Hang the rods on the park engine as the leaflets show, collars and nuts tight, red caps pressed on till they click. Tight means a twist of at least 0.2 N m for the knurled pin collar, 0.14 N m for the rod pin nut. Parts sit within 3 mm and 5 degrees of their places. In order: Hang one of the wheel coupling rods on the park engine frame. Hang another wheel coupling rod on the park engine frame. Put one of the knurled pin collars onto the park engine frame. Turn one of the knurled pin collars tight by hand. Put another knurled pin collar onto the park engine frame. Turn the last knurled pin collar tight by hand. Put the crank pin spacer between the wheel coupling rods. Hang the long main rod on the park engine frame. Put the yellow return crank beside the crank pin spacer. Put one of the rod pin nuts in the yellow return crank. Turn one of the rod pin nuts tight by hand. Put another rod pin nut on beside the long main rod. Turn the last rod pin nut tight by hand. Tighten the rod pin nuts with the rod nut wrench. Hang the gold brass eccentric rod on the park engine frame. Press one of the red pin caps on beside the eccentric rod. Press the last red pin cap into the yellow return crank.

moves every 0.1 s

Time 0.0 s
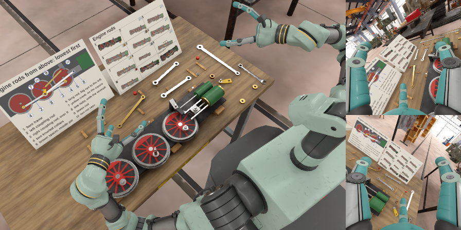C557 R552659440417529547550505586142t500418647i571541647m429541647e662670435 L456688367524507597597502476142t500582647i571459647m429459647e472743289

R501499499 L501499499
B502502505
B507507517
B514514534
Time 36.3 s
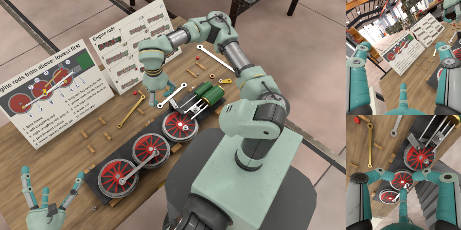C557 R485714408505600497571495429042t500471632i525515632m475514633e540664449 L413688316486507599599501514142t500582647i571459647m429459647e458743250

R520519560
R520524558500499500500
R518529555
R518535552499499500500
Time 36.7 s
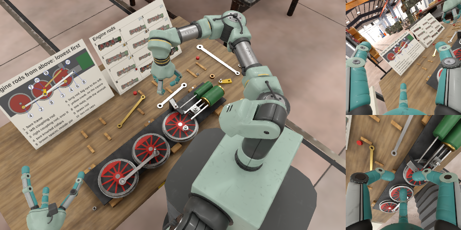C557 R491721427504600497572495431042t500471632i525515632m475514633e554667454 L414688316486507599599501514142t500582647i571459647m429459647e458743250

R516540548
R515545543500499501500
R513551537
R511555530
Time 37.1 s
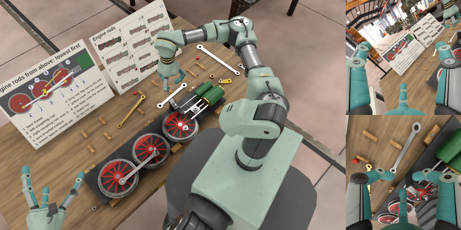C557 R496738443504600496572494431042t500471632i525515632m475514633e563675456 L414688316486507599599501514142t500582647i571459647m429459647e458743250

R508555522
R506552515
R504543509
R503533504
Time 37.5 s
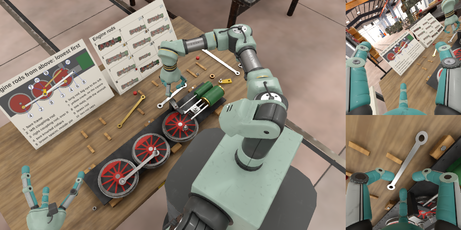C557 R498755448504600496573494431042t500471632i525515632m475514633e565683456 L414688316486507599599501514142t500582647i571459647m429459647e458743250

R502519501
hold
R501502499500499500500
hold
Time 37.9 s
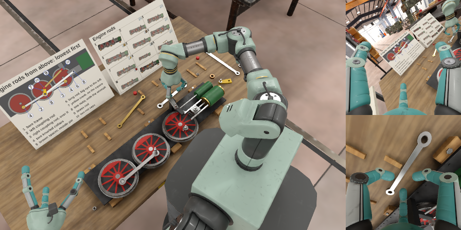C557 R498758449504600496573495432042t500471632i525515632m475514633e565686455 L414688316486507599599501514142t500582647i571459647m429459647e458743250

hold
hold
R501507499
R501515498
R501522497
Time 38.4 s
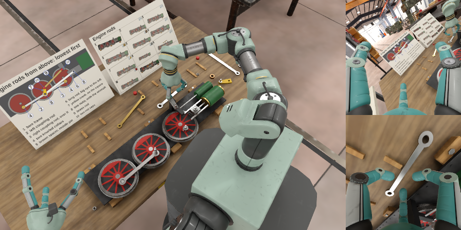C557 R498760448504600496573495432042t500471632i525515632m475514633e565687455 L414688316486507599599501514142t500582647i571459647m429459647e458743250

R501522497
R501515498
hold
hold
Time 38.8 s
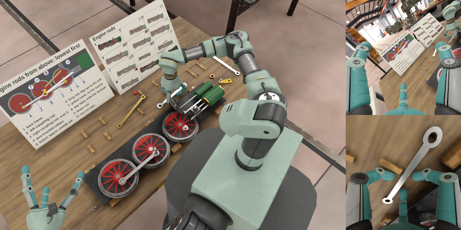C557 R498767448504600496573494432042t500471632i525515632m475514633e564690455 L413688316486507599599501514142t500582647i571459647m429459647e458743250

hold
R501499500
hold
Rt500506500i496498500m505498500
hold
Ri496498500
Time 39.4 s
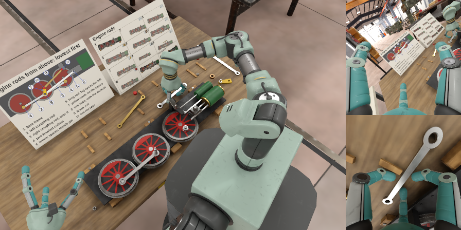C557 R498767448504600496573495432035t500475632i523513632m478513633e564690455 L414688316486507599599501514142t500582647i571459647m429459647e458743250

Rt500503500i496497500m504497500
Rt500502500i496497500m504497500
Rt500503500i496497500m504497500
Rt500503500i496498500m505497500
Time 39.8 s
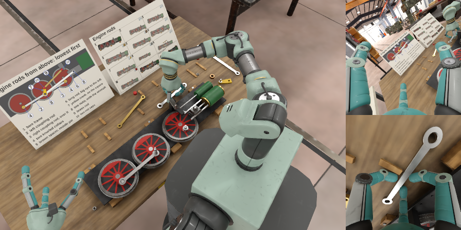C557 R498767448504600496573495432026t500478632i518511632m482510633e564690455 L414688316486507599599501514142t500582647i571459647m429459647e458743250

Rt500503500i496498500m505497500
Rt500504500i496498500m505497500
Rt500504500i496497500m505497499
Rt500499500i496497500m505497499
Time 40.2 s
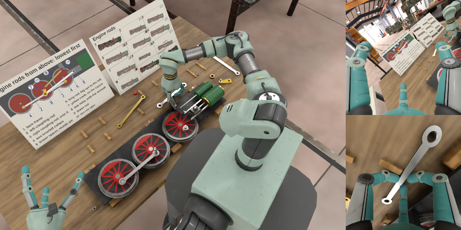C557 R498767448504600496573495432018t500482633i514509633m487508633e564690455 L414688316486507599599501514142t500582647i571459647m429459647e458743250

R501500499i496497500m505496499
R501502499i495497500
Ri495497500m504496500
R500502500i495497500m504496500
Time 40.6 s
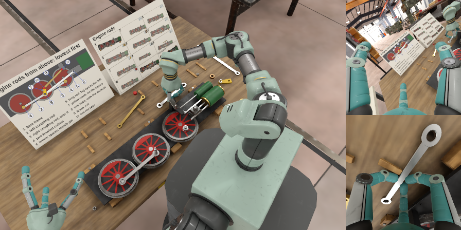C557 R498767448504600496573495432014t500479633i511507633m491506633e564690455 L414688316486507599599501514142t500582647i571459647m429459647e458743250

Ri495496500m504496500
R501502500i495496499m500499499
Rt500504499i496497497m504496497
R501503500t500509495i491493491m510493491
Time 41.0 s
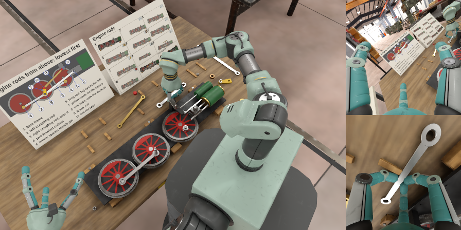C557 R498767448504600496573495432010t500479633i507505634m492506634e564690455 L414688316486507599599501514142t500582647i571459647m429459647e458743250

Rt500514492i486490485m516489485
Rt500514492i484489484m518488483
Rt500514492m517489484
Rt500514493i485489486m515488486
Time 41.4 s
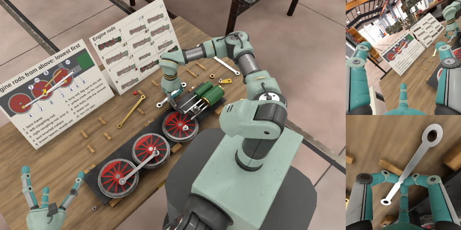C557 R498767448504600497573495432007t500481631i506506632m495505632e564691455 L413688316486507599599501514142t500582647i571459647m429459647e458743250

hold
hold
R501497499
R501494499
R501488499
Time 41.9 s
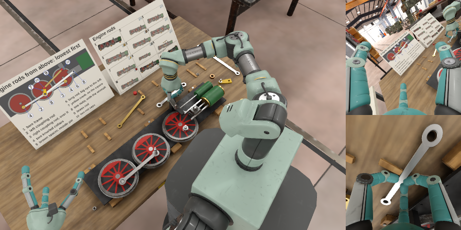C557 R498767448504600496573495432007t500481632i505505632m494505632e564690455 L413688316486507599599501514142t500582647i571459647m429459647e458743250

R501480500
R501472499
R501465499
R501457499500501500500
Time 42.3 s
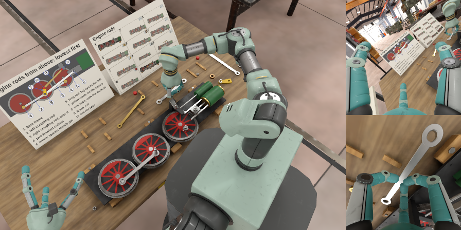C557 R498758448504600496573495432007t500481632i505505632m494505632e565687455 L414688316486507599599501514142t500582647i571459647m429459647e458743250

R501450499500503500500t500514491i486488486
R501445499500505500500i485489485
R501443499500506500500
R501445499500507500500
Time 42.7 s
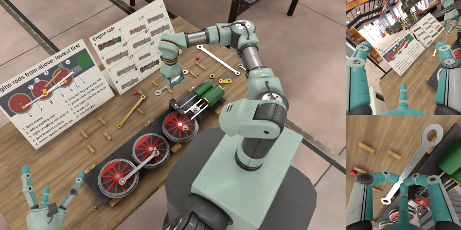C557 R498741448503600496569495428007t500481632i506505632m495505632e567679456 L414688316486507599599501514142t500582647i571459647m429459647e458743250

R501450499500508499500
R501463499500508499500
R500476499500507499500
R500487500
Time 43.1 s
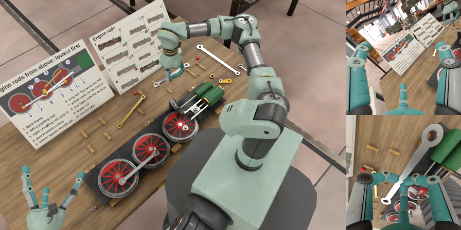C557 R498730448504600496563494422007t500481632i506505632m495505632e567672456 L414688316486507599599501514142t500582647i571459647m429459647e458743250

hold
R501497500
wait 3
Ri484489484m514488486
R500499498
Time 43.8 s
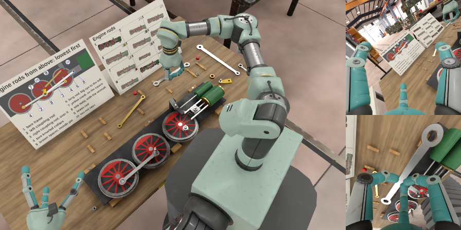C557 R498729448504600496562494422007t500481632i505505632m494505632e566672456 L414688316486507599599501514142t500582647i571459647m429459647e458743250

hold
hold
R501498499
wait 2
Rm514488487 B499503498
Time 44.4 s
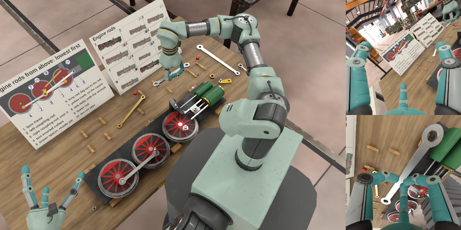C557 R498729448504600496562494422007t500481632i505505632m494505632e566672456 L414688316486507599599501514142t500582647i571459647m429459647e458743250

B495513490
B489527480
B484540471
B480549465
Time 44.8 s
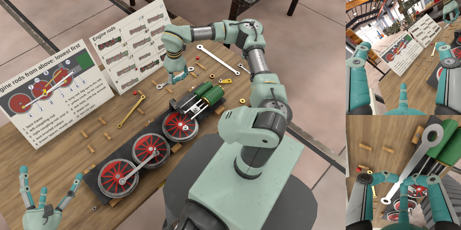C557 R502730443504600495559494419007t500481632i505505632m494505632e571672445 L412687316490508599599502510142t500582647i571459647m429459647e453743244

B479554461
R500498499501500500500 B479555461
B481550463
B484541469
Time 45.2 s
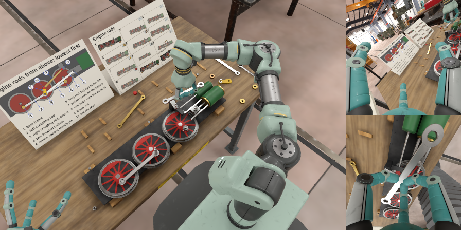C557 R511729420503600496548495413007t500481632i505505632m494505632e580672418 L406688304502507600600501497142t500582647i571459647m429459647e439743232

Ri484489483m513488488 B488529478
B494516489
hold
hold
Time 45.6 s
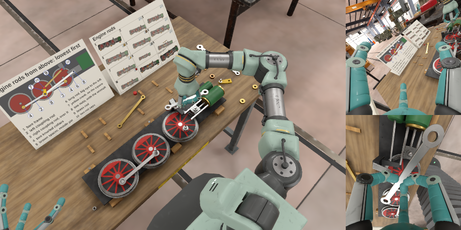C557 R513729413503600496545495411007t500481632i505505632m494505632e582672408 L403688302507507600600501493142t500582647i571459647m429459647e433743229

hold
hold
hold
hold
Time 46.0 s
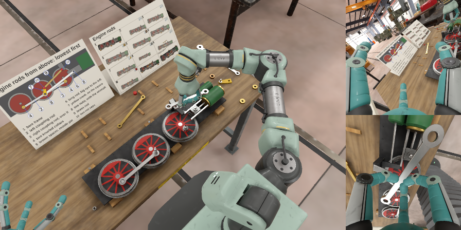C557 R514729414503600496545495411007t500481632i505505632m494505632e582672408 L404688303506507600600502493142t500582647i571459647m429459647e434743229

hold
hold
hold
hold
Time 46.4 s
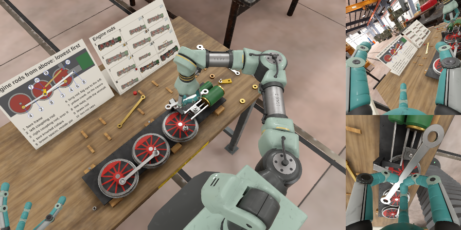C557 R514729414503600496545495411007t500481632i505505632m494505632e582672408 L404688303506507600600501493142t500582647i571459647m429459647e433743228

hold
R500498497
R497498490500498500500i484488482m512488489
R492499481500495500500
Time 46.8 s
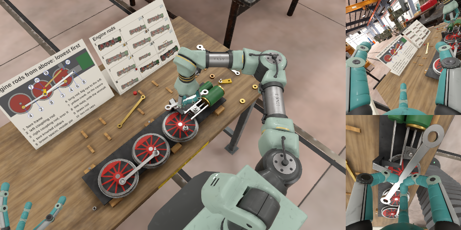C557 R513729412503600496546495411007t500481632i505505632m494505632e582672408 L404688303506507600600501493142t500582647i571459647m429459647e433743229

R485500467501491501500
R480502454501488501500
R476504445501486501500
R474507440500485501500
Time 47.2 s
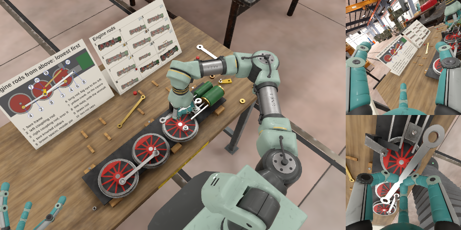C557 R506731398503600497557496418007t500481632i505505632m494504632e576673409 L404688303506507600600501493142t500582647i571459647m429459647e433743229

R474511441500486501500
R476515445500487501500
R482518458500490501500
R489518472500493501500
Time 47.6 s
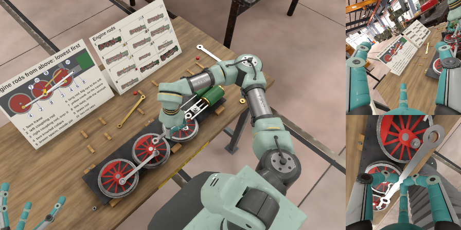C557 R499736382503600498568497427007t500481632i505505632m494504632e564677409 L403688303506507600600501493142t500582647i571459647m429459647e433743229

R496513485
R499507494
hold
hold
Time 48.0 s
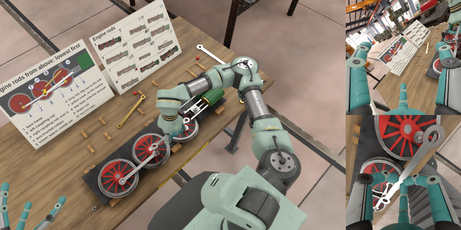C557 R498739379502600498569497428007t500481632i505505632m494504632e561679408 L404688303506507600600501493142t500582647i571459647m429459647e433743229

Rm512488490
hold
hold
hold
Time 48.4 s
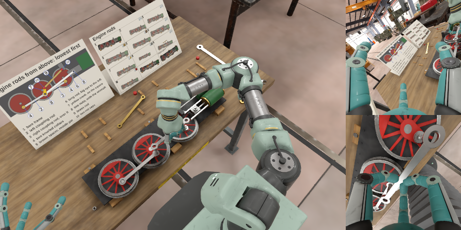C557 R498739379502600498569497428007t500481632i505505632m494504633e561679408 L403688303506507600600501493142t500582647i571459647m429459647e433743229

hold
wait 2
R502498499503499504500
R502497499506498508500i484488481m512489491
R502497498508497511500
